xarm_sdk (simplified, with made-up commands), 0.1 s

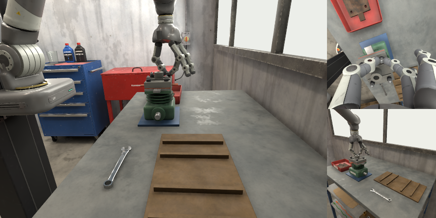R 598 88 189, 1 0 -100, 90 -44 1, 8, tips 0 -16 175, 30 97 176, 0 14 178, -30 99 175. Camera 608 -696 308, -4 94 -35, 100 3 -5
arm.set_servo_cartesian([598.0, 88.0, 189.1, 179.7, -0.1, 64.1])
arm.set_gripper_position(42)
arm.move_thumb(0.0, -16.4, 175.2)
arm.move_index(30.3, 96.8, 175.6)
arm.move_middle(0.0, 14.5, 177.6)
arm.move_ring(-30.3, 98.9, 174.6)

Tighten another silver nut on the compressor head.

arm.set_servo_cartesian([597.3, 87.9, 188.9, 179.7, -0.1, 64.6])
arm.set_gripper_position(53)
arm.move_thumb(0.0, -18.4, 175.2)
arm.move_index(30.3, 100.3, 173.7)
arm.move_middle(0.0, 15.5, 177.6)
arm.move_ring(-30.3, 98.9, 175.2)
